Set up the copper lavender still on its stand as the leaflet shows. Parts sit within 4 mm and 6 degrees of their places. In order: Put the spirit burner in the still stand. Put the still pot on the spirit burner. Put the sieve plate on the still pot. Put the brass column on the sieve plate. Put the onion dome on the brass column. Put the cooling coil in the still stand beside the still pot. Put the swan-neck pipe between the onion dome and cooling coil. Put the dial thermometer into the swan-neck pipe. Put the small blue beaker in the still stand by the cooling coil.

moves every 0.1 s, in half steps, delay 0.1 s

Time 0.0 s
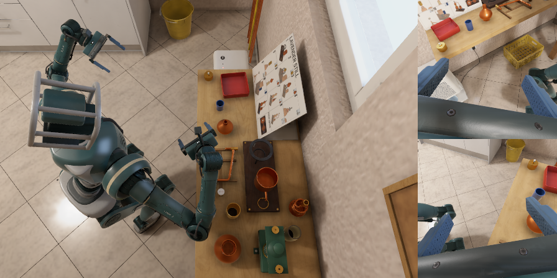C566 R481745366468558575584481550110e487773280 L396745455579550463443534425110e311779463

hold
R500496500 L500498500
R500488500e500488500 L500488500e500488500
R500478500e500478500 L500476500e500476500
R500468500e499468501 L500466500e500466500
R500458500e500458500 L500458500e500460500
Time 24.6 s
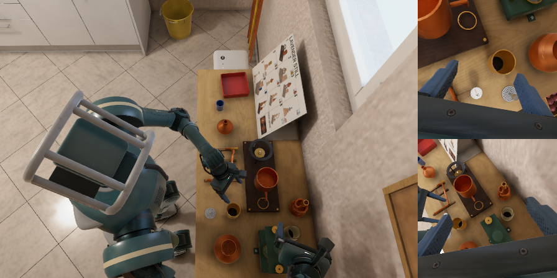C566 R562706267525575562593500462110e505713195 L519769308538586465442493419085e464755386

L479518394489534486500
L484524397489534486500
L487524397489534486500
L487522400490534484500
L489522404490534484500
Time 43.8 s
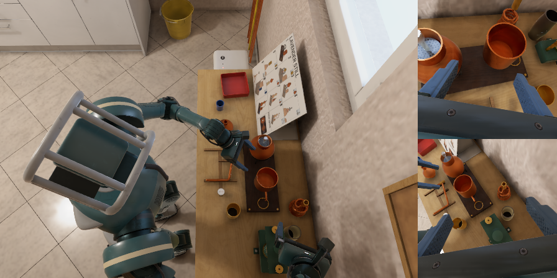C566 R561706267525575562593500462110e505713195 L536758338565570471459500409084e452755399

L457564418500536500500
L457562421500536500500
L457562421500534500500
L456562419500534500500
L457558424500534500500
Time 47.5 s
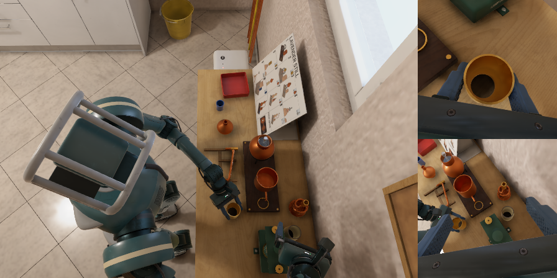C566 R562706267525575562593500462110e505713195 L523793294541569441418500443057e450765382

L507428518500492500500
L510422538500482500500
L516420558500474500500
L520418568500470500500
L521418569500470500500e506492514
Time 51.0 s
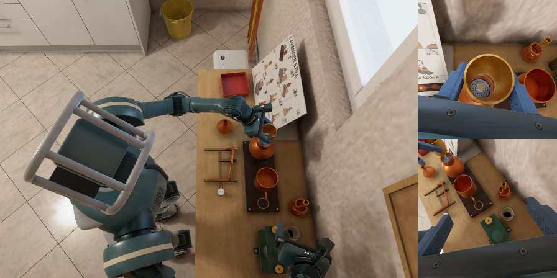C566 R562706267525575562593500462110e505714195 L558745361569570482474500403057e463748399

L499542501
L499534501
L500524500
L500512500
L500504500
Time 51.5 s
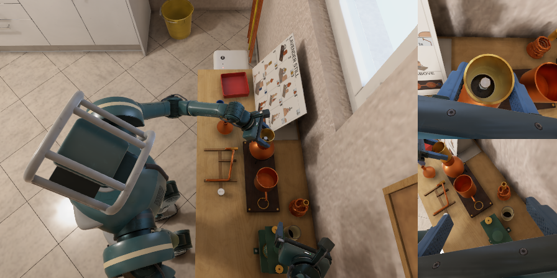C566 R562706267525575562593500462110e505714195 L558755361569570482474500403057e459751399

hold
hold
L500502500500500500514
hold
hold
hold
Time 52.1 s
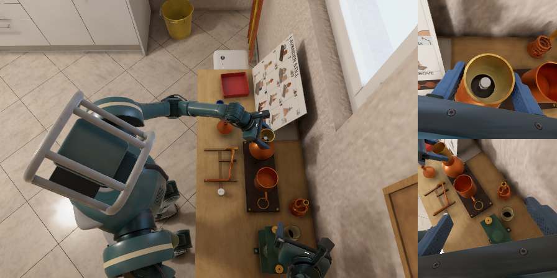C566 R562706267525575562593500462110e505714195 L558755361569570482474500403070e459752399

L494494503
L484484504
L470470507e489500508
L456456510
L449458514500500500477
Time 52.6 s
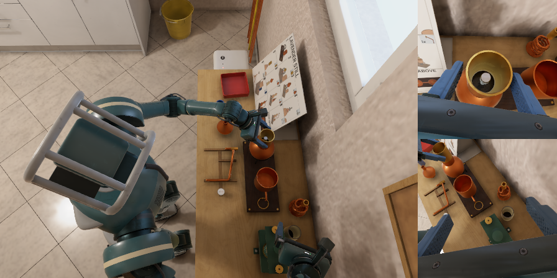C566 R562706267525575562593500462110e505713195 L554752362570569482474500403071e458751400

L449476523500498500500
L449506534499496501500
L448534544499494501500
L446552551500492500500
L444562554500492500500
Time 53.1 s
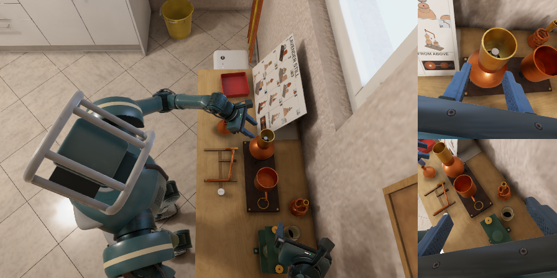C566 R562706267525575562593500462110e505713195 L541750369570570483477500403048e447752407

L444564557500492500500
L442566558500490500500
L442566558500490500500e400498513
L441566557500492500500e402492510
L444562557500492500500e410486509
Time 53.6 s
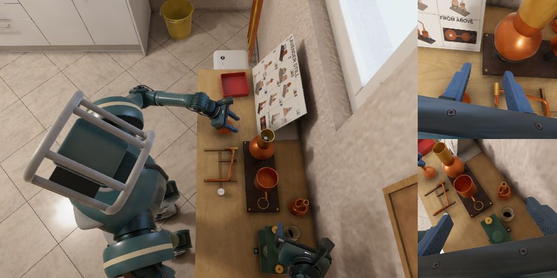C566 R562706267525575562593500462110e505713195 L526766384571569489485500401048e420754412

L446558554500492500500e418480506
L456548544501492501500
L469536531
L482520518500496500500
L493508507
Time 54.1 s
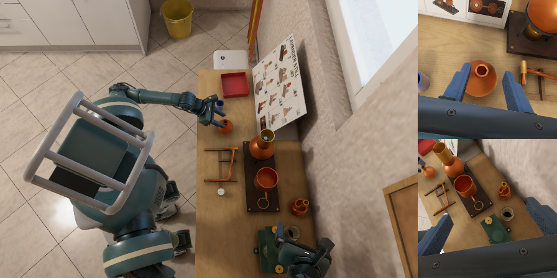C566 R561706267525575562593500462110e505713195 L513780396571570493491500400048e401750414

hold
hold
L500500500
L501502501
L511510500
L523518500501502501500
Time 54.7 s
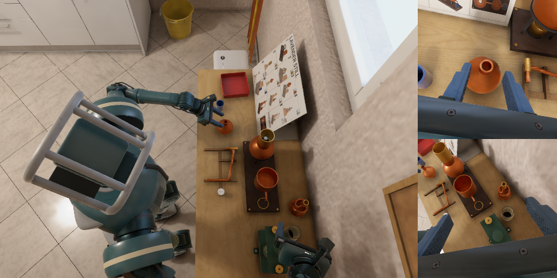C566 R561706267525575562593500462110e505713195 L513781397572570494492500400048e400749413

L527524499
L524524499500500500500
L514516497
hold
hold
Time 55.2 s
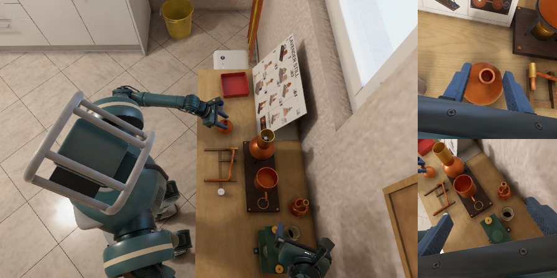C566 R562706267525575562593500462110e505713195 L518786396571570494492500400048e405753411

L499500501500500500460
L499500501500500500460
L500500500500500500460
L500500500500500500466
hold
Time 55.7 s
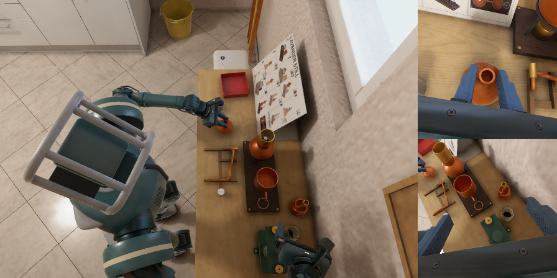C566 R561706267525575562593500462110e505713195 L518786396571570494492500400026e405753411

hold
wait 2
L500486500
L500468500
L504444496
L508428489
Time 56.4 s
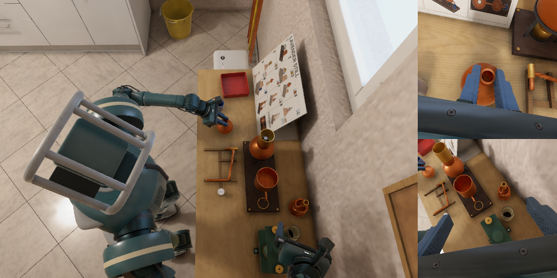C566 R562706267525575562593500462110e505713195 L518783396571570494492500400021e405752412

L518416476
L528410466
L531410458
L532408456
L532410456
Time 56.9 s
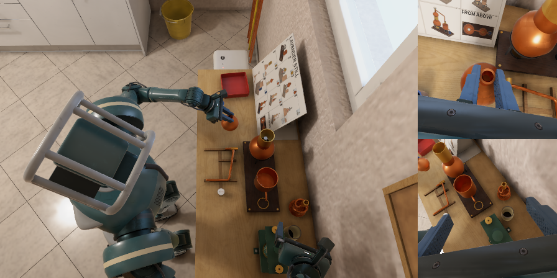C566 R562706267525575562593500462110e505713195 L523762390571570494492500400021e418752415

L534408458
L534408458
L535410456
L537412452
L538418448
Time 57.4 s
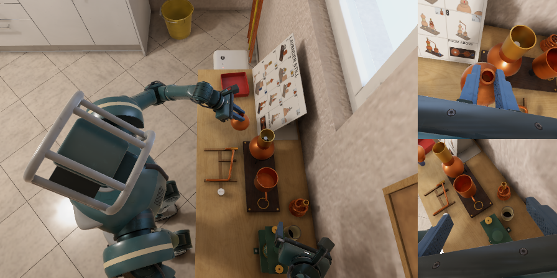C566 R562706267525575562593500462110e505713195 L532739379571570494492500400021e444748413

L542430443e592450479
L544446445e574440491
L537468455e549448499
L524486467e530472496
L513496482
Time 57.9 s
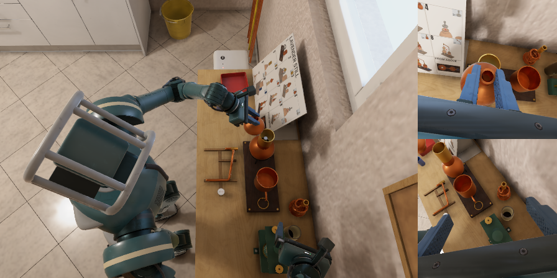C566 R562706267525575562593500462110e505713195 L542723365571570494492500400021e466735409

hold
hold
hold
hold
L513502499
L527504499
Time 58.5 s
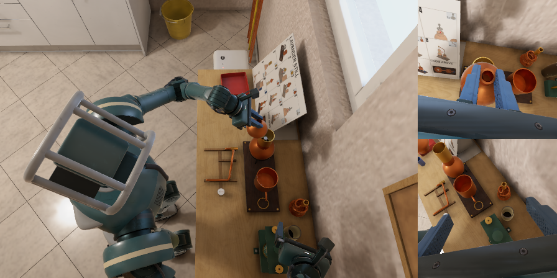C566 R562706267525575562593500462110e505714195 L544722363571570493491500400021e467734408

L541506496
L547508496
L542512497
L533514499
L518518499
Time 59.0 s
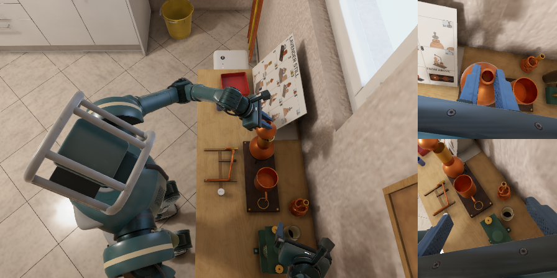C566 R562706267525575562593500462110e505714195 L554724362571570493491500400021e471733405

L506520500
L500520500
L500518500
L500520500
L500518500
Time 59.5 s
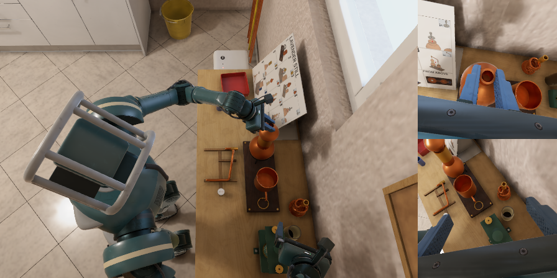C566 R561706267525575562593500462110e505714195 L556729362571570493491500400021e470735405

L500510500
hold
hold
L500504500500500500514
hold
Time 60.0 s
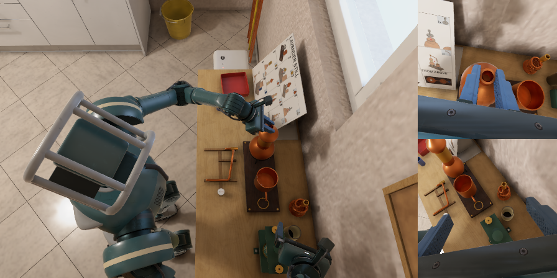C566 R561706267525575562593500462110e505714195 L556732362572569493491500400021e469736405

hold
hold
L494492500
L484482501
L470474501
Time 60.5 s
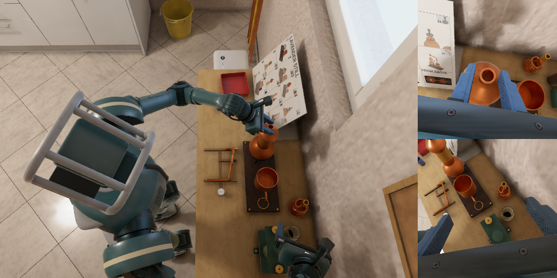C566 R562706267525575562593500462110e505714195 L556732362572570493491500400035e469736405

L458470503500502500500
R503508503500502500460 L453486501501508501500
R508522511500506500460 L458516500500514503500
R517544523499510501460 L458550497500518503500
R525566534499516501460 L452574497500524503500
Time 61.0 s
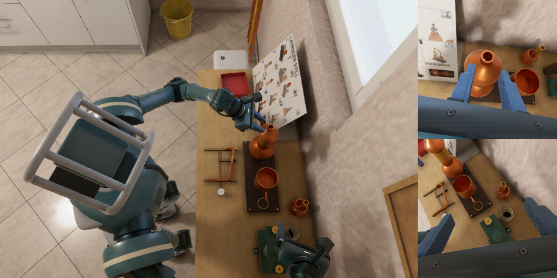C566 R562708267526575561592500461100e505714195 L546728362571570490486500401035e465736409

R533584541499520501460 L446586497501528504500
R537590545499524501466 L445592496501530504500e412534526
R538592544499524501500 L445590496500530503500e411528521
R538594544499524501500 L445592496500530503500
R537596545499524501500 L446590497503530503500
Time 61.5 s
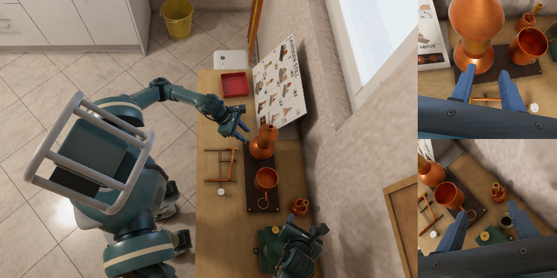C566 R570729278535576555584501445055e506722200 L532750361565572474463500407035e444745416

R538596547499524501500 L448584496501528504500
R538596547497524500500 L455570497500524503500
R538598544497526500500 L467552499500518503500
R537594542499524501500 L480530500501510501500
R535590541500524500500
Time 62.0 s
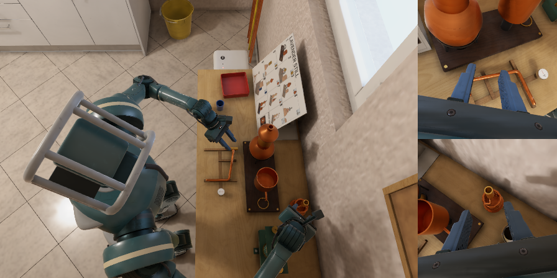C566 R580754290545577545570500429048e509733211 L520769360556574461443500418035e427745420

R530576535500520500500
R521556527500514500500 L501500501
R513532516499508501500
R506514506
R501502501499502499500
